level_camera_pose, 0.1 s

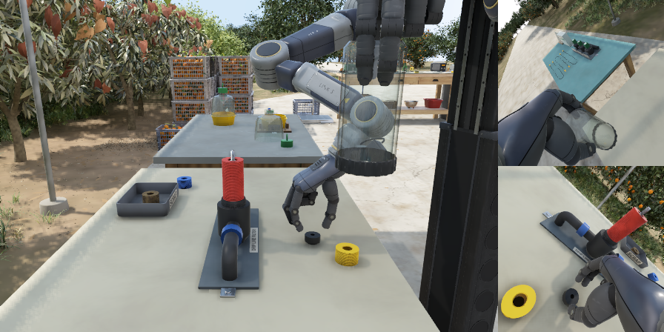R 124 325 726, 1 100 0, -100 1 -6, 39, tips 15 20 124, 24 74 125, 7 74 125, -10 40 66, -21 39 60. L 119 12 386, 0 100 0, 25 0 97, 50, tips 15 -13 124, 24 -78 126, 6 -77 126, -10 -43 56, -22 -41 51. Base. Camera 369, 0 27 96, 100 1 0
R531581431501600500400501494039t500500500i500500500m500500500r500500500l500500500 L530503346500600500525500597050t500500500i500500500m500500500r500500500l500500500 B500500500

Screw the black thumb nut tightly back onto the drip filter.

R531586431500600500400500493031t500504500i500495500m500495500r500500499 L530503346500600500525500597035t505449481i497527493m499526490r500501500
